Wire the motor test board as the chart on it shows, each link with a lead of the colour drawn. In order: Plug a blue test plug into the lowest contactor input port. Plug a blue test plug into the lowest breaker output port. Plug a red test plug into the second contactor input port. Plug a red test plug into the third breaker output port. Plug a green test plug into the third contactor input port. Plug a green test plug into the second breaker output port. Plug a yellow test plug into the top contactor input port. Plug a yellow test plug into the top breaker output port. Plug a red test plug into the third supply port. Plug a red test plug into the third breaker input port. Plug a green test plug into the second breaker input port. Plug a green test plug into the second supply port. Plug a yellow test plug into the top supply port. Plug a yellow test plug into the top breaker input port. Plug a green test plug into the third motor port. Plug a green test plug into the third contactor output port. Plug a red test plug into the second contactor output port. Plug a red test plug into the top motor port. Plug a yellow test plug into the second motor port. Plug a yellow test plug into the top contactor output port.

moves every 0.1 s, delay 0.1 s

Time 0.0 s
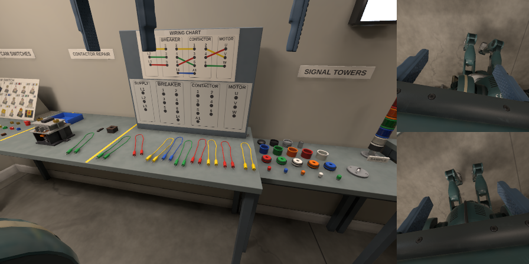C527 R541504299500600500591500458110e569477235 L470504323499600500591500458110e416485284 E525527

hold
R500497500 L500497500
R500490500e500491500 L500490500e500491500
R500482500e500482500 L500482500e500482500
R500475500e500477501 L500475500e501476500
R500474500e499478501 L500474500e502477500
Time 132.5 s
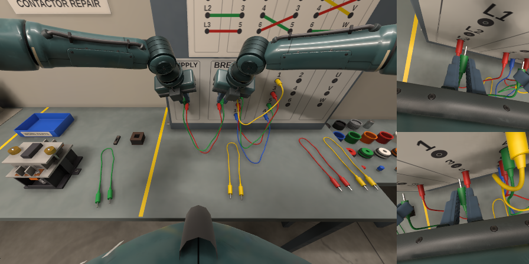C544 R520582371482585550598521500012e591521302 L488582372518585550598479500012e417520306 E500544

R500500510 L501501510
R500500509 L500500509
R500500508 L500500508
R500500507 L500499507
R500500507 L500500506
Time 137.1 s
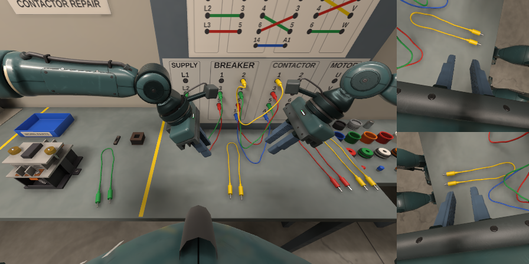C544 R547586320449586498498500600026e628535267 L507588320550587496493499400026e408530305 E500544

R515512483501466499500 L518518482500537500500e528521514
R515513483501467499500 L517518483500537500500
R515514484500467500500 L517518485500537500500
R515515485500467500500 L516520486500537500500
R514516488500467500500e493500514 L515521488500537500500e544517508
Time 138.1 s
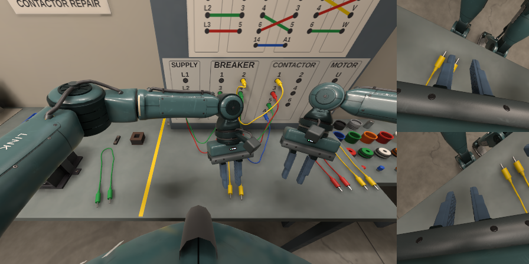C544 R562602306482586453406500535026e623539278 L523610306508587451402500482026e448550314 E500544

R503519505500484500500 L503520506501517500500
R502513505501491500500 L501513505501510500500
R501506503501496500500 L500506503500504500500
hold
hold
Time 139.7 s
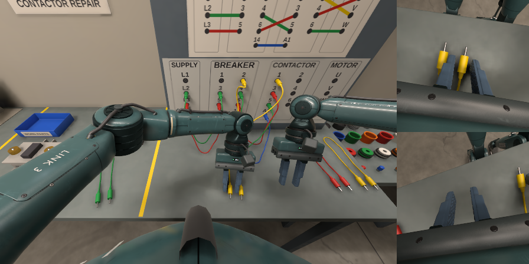C544 R564611308494587450400499510026e618541284 L525626311496587451400500510026e461559310 E500544

hold
L500502500500500500474
hold
hold
hold
hold
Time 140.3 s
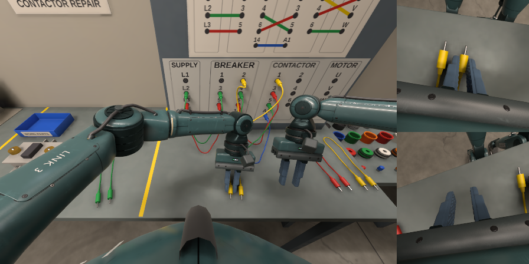C544 R564611308494587450400499510026e618541284 L525627311496587451400500510013e461559310 E500544

hold
R500500499 L500496497
R500500498 L500486493
R497501497 L497480490499500495500e480488506
R491502498 L491482488498500485500
R485504499 L485487490497500476500
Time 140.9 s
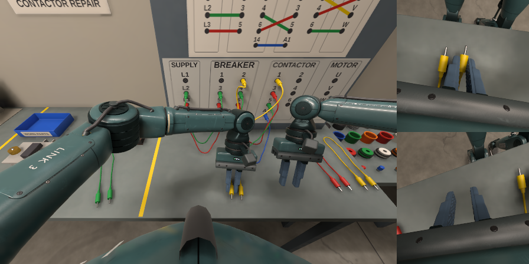C544 R564611307494587450400499510026e618541284 L525622309498587451401503510012e458557311 E500544

R479505500 L483489495496501472500
R471507500 L483491499496501471500
R461509501e476503525 L483493500496501470500e444523486
R454511503500500499500e469503530 L484495500496501473500
R453511505 L488497500497501479500
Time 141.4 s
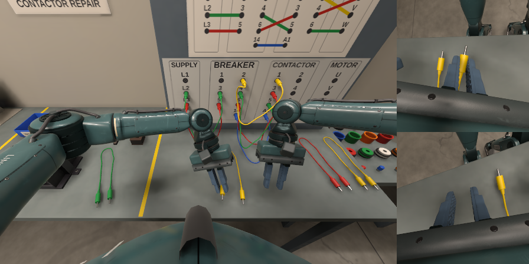C544 R551614307495587450400499510026e612543292 L516616306537576446413549509012e427564310 E500544

R460510506 L493498500498500486500
R473506507 L497499500499500493500
R486504505
R495502503
R499500501 L500500500
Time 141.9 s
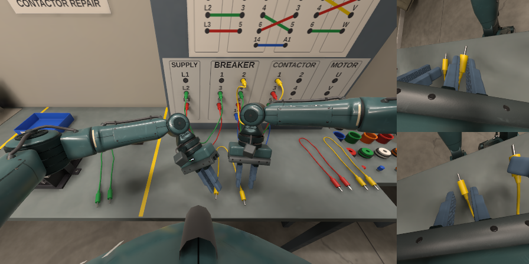C544 R534618309496587450400501510026e599546302 L513615306553564444426567508012e418571305 E500544

hold
hold
R501503497500496500500
R501505493500493500500
R501509489500491500500
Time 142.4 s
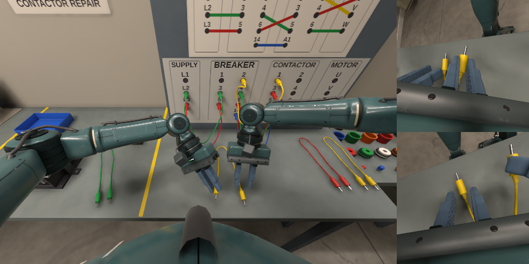C544 R534618309496587450400500508026e598546302 L513615306552564444426567508012e418571305 E500544

R501512488500491500500
R500515492500493500500e494505503
R500515496500496500500e494505503
R500512499e498503501
R501508499
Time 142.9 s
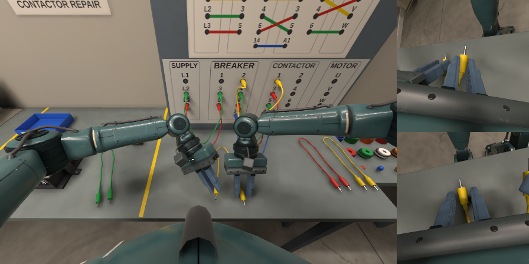C544 R534625305503587450400500495026e596549303 L513616306552565444426567508012e418571305 E500544

R500503500 L500499500
hold
hold
R500502500500500500474
hold
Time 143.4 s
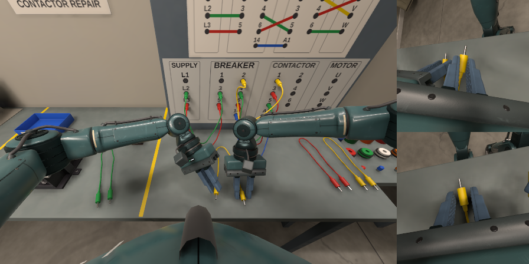C544 R534626305503587450400500495026e596550304 L513616306552565444426567508012e418571305 E500544

hold
hold
R501500499 L500499500
R501492499 L498491499
R502479498500502500500 L496482498500498502500
